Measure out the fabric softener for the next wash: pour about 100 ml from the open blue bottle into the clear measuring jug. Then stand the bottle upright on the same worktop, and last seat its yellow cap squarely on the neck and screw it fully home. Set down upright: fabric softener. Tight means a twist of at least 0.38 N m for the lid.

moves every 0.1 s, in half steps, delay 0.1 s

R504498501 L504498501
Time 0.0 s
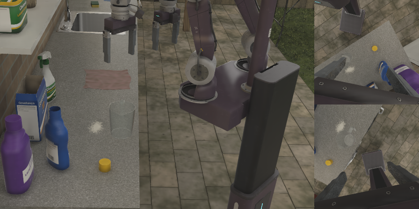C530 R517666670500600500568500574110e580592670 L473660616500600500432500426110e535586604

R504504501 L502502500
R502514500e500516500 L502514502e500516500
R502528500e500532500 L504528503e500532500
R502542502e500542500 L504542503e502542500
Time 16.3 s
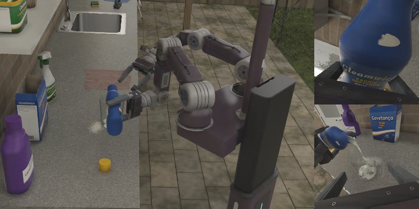C530 R477737714442551436426501567110e559674718 L460735640419509443498598518100e522667665

hold
hold
hold
hold
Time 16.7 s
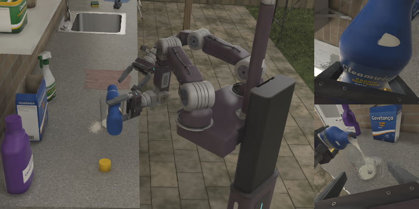C530 R477737714442551436426501567110e559674718 L460734640419508443498598517100e522667665

L504494499498500500500
L504492499496500501500
L502492498496500501500
hold
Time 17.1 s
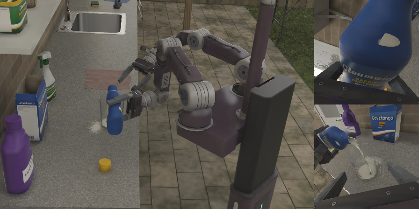C530 R477737714442551436426501567110e559674718 L460734640419507442497599515100e522667665

hold
hold
hold
hold
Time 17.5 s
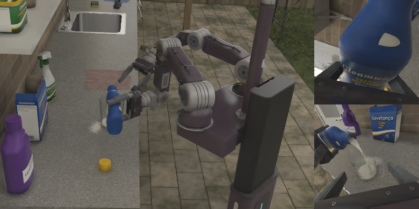C530 R477737714442551436426501567110e559674718 L460734640419506442497599515100e522668665

hold
hold
hold
hold
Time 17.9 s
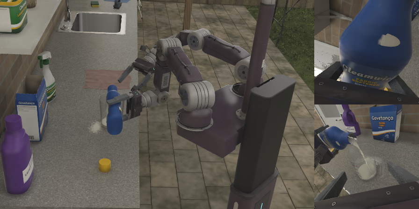C530 R477737714442551436426501567110e559674718 L460734640419506442497599515100e522668665

hold
L502504500510500502500
L502512500518500501500
L502516502524500502500
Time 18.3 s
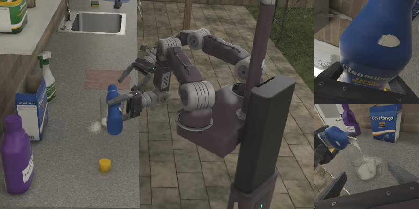C530 R477737714442551436426501567110e559674718 L460735640419509443497598519100e522667665

L503514505526500504500
L503512507524500504500
L503508507518500503500
L502502502510500502500
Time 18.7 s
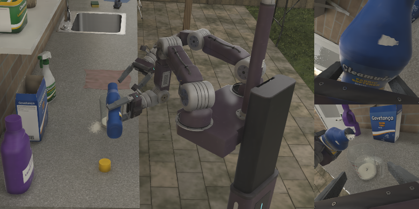C530 R477737714442551436426501567110e559674718 L460739642418517445495593536100e522666665

hold
hold
hold
hold
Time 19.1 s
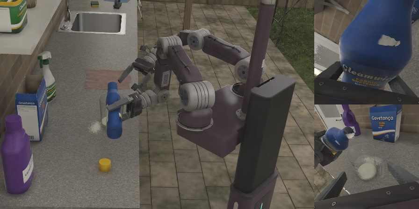C530 R477737714442551436426501567110e559674718 L460739642418518446495592538100e522665665

hold
L502494498
hold
hold
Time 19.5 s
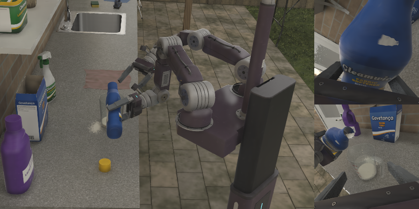C530 R477737714442551436426501567110e559674718 L460739642418518446495592538100e522665665

hold
hold
L502496498502500500500
L502496502508500501500
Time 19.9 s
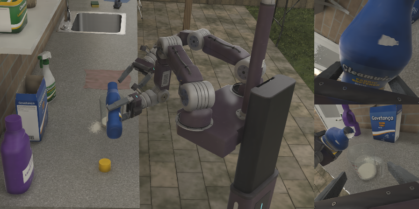C530 R477737714442551436426501567110e559674718 L460739642418518446495592538100e522665665

L501498506516500502500
L502500512526500504500
L501504516532500503500
L501506516534500503500
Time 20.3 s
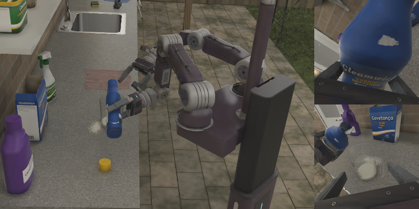C530 R477737714442551436426501567110e559674718 L460740644418524449493586551100e522663664

L500508510534498505500
L504510503533492509500
L505510493531486511500
L508508485526480512500
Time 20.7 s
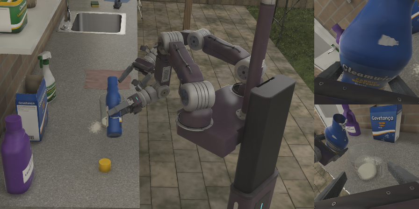C530 R477737714442551436426501567110e559674718 L460743646418532453487570571100e522659662

L511506480524478514500
L514504478526476514500
L512504478526474514500
L512504478526474514500
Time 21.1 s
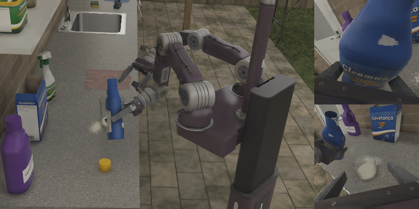C530 R477737714442551436426501567110e559674718 L461745642423534446468552579100e521660662

L512504476526474514500
L512504478526474514500
L513506480524474514500
L513506480524474514500
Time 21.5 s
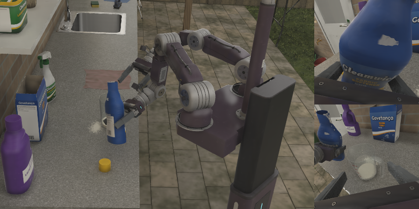C530 R477737714442551436426501567110e559674718 L463747638430538439448533579100e520660662

L514506478526474514500
L512506478526474514500
L511508480526474514500
L511520481522478512500
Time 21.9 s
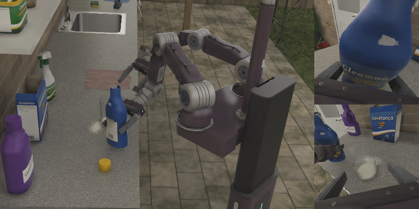C530 R477737714442551436426501567110e559674718 L465749633438543434432512572100e518660660

L510532485517482509500
L507536491509490506500
L505532497506496503510
L502518498
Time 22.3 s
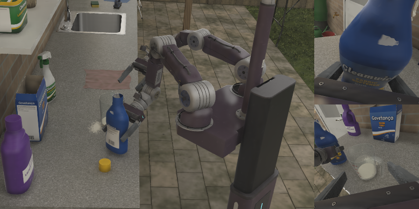C530 R477737714442551436426501568110e559674718 L466756631443546432424500565100e515663660

hold
hold
R500498498
hold
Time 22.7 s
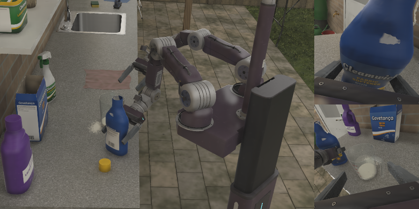C530 R477737714442551436426500568110e559674718 L467758631443546433424500565110e515665661

hold
hold
L502498498
hold
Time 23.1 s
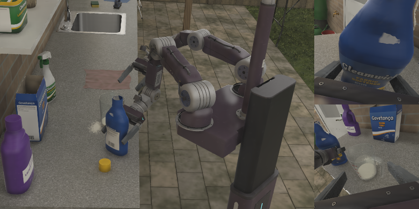C530 R477737714442551436426501567110e559674718 L466758631443547433424500565110e515665661

L509492507
L523482522
L537470538
L547462552
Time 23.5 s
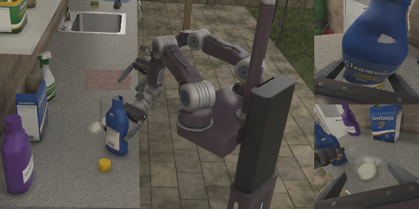C530 R477737714442551436426501567110e559674718 L469756634443547433424500565110e517664662

L554458555
L559456550500498498500
R503488492 L567456527503490492500
R503472478 L578458492506482485500
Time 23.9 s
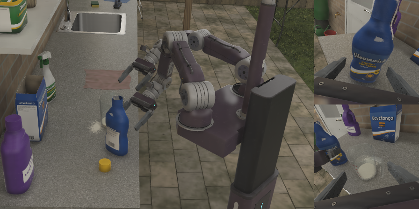C530 R477737714442551436426501567110e559674718 L481747645443548433423500564110e527659664

R502456460 L585460463511474480500
R503442440500498502500 L581462448514472476500
R504438422 L572464442516470476473
R506442412 L560468441520470479500
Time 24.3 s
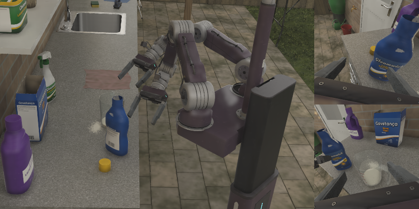C530 R477727705442550436426500567110e559663714 L497739639463560430414507551110e532645657

R505454406498498502500 L547470443522470479500
R506470400 L535474443521470481500
R506488398 L523478445523470483500
R506508398498498502500 L511482445525472486500
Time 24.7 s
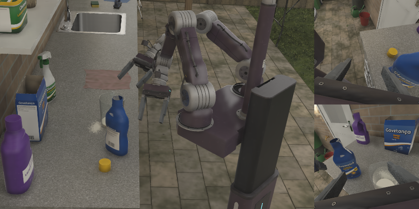C530 R478719685442549436426500567110e561648704 L506734627486575435407512534083e530631642

R506526400498496502500 L496486447524474488500
R507542406 L486492449526474490500
R507554414498498502500 L475498454527472494500
R506564420 L462502456527472498500
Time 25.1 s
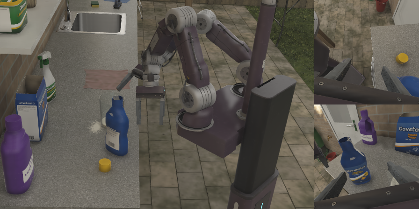C530 R479726665442548434425500566110e558645694 L504732617504587450403516519083e528622625

R507568428 L452510458526474500500
R506570436498498500500 L443518461526474502500
R506564448 L435526465525474506500
R504552464 L424534470525474510500
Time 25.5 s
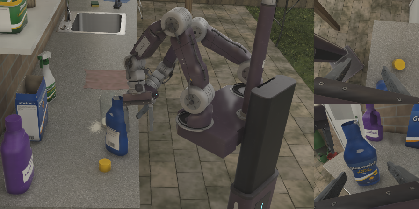C530 R480740651443547433424500565110e551652688 L494735608513595470401514502083e523621613

R503532478 L417544473524474512500
R503512492 L412554478524474514500
L413562484520474515500
L416568491518474517500
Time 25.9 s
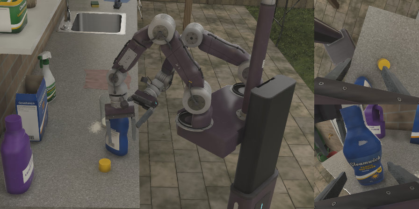C530 R480747647443547433424500565110e547658686 L476745603510599490402508485083e511626606

R504498501 L428562497514478516500
L445550500510484514500
L467532501504490511500
R504498501500500502500 L488516502
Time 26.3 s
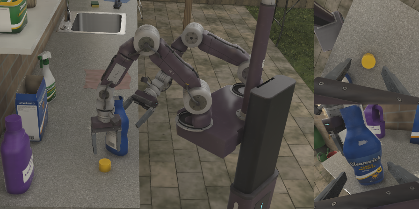C530 R480747647443547433424501565110e547657686 L462756602502600500404501471083e498635602

hold
hold
hold
hold
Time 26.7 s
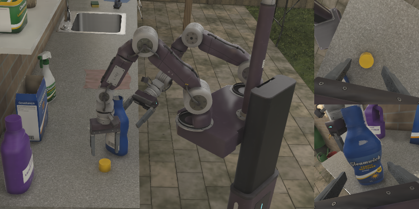C530 R480747647442547433424500565110e547658686 L461758602500600500405499470083e497636602

L502498500
R502498500 L502498502
R502498502 L501498504
hold
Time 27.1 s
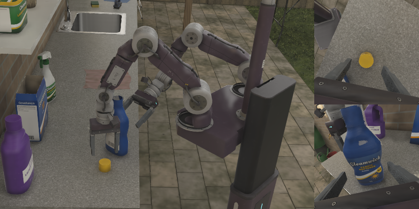C530 R480747647442547433424500565110e547658686 L461758602500600500405499470083e497636602

hold
hold
R492506487 L504508499
R482514473 L504518501
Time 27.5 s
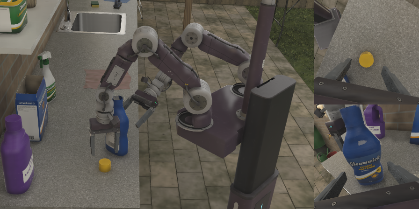C530 R480747647442547433424500565110e547658686 L461758603499600500405499470083e497636602

R475520466 L504528501
R473522465 L502534500
R473522465 L502540498
R475520468 L502540500
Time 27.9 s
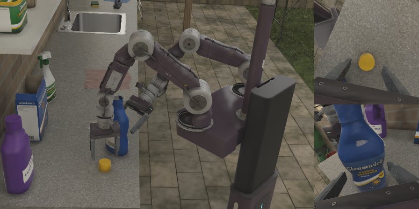C530 R474751640443547433424500565110e544663682 L461765602500600500405500470083e493640602

R476520470 L502538500
R476520470 L502534500
R478518470 L502528500
R482514475 L504522501
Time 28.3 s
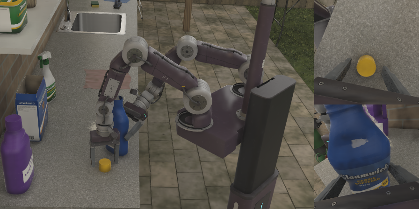C530 R468756633443547433424500565110e542669677 L461773602500600500405500470083e489646602

R490508486 L504512501
hold
hold
R504496501500500500460 L502496500500500500460
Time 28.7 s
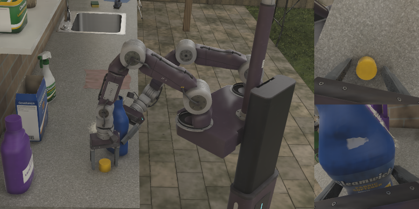C530 R466758631443547433424500565110e541673675 L461775602500600500405500470083e487649602

R502496498500500500460 L502496500500500500460
R502498498500500500460 L502498498500500500460
R502498500500500500460 L502498498500500500460
R504498501500500500490 L502498500500500500490
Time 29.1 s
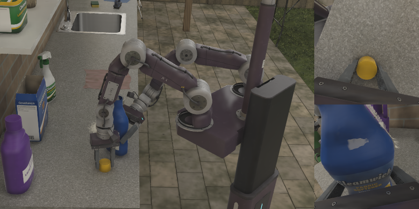C530 R466757631442547433424500565100e541673674 L461775602500600500405500470049e487648602

R504498501500500500490 L502498500500500500490
R502498500500500500490 L504498501500500500490
hold
hold
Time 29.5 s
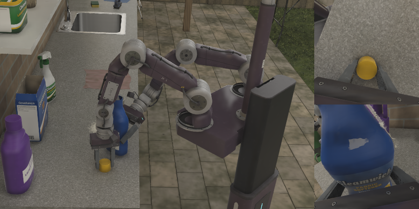C530 R466758631442547433424500565100e541672674 L461775602500600500405500470048e487648602

L502498500
hold
hold
hold
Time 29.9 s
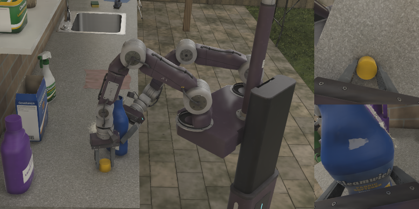C530 R466758631442547433424500565100e541673674 L461775602500600500405500470048e487648602

hold
L504476501
L508452501500498500500
L523428506500494500500
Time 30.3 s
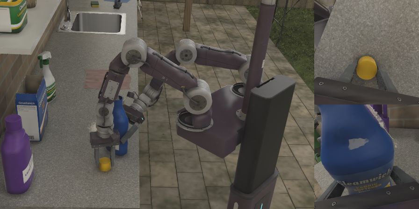C530 R466758631442547433424500565100e541673674 L461772602500600500405500470048e488647602

L541416512500488500500
L556412519500482500500
L563412522500478498500
L565412524500476498500
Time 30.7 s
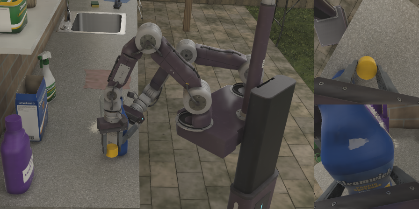C530 R466757631442547433424500565100e541673674 L469755605499600499408499461048e500634604

L563410526502474498500
L560410528502472498500
L556408531500470498500
L549408534500466498500
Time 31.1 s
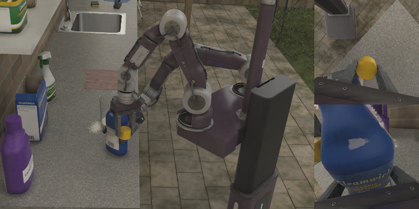C530 R466757631442546433424500565100e541673674 L481737611499600500417499444048e520621605

L541408535500464498500
L531414535502462498500
L519422535502462498500
L503432535500462498500
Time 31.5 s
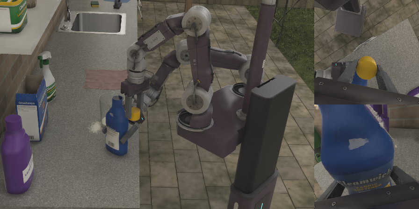C530 R466757631442546433424500565100e541673674 L489719618498600500434499424048e540616603

L488440535500462498500
L477452533500462498500
L467462531502464498500
L466476525502472500500
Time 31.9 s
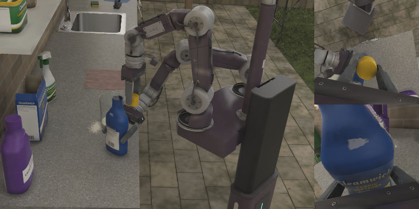C530 R466757631442547433424500565100e541673674 L485707624500600499457499410048e542616603

L471486518500472500500
L484494510500444502500
L495496505500412502500
L502498500502394502500
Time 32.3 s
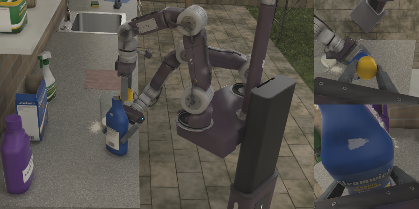C530 R466757631442547433424500565100e541673674 L480705628500600500489500401048e536616606

L504498501502390500500
L504498501500390500500
L502498500500390500500
L502498500500388500500
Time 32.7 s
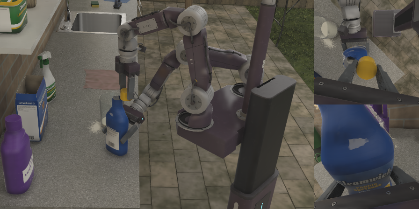C530 R466757631442546433424500565100e541673674 L480705628500600500563500422048e536616606

L502498500500388502500
L504498501500388502500
L504498501500390502500
L504498501502390500500
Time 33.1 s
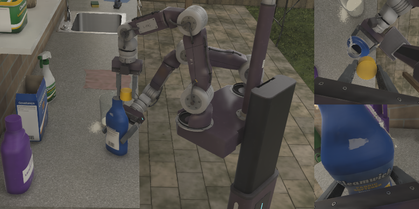C530 R466757631442547433424500565100e541673674 L480705628500600500600500491048e536616606

L502500500502388500500
L502500500500388500500
L504498501500396500500
L504498501500434500500
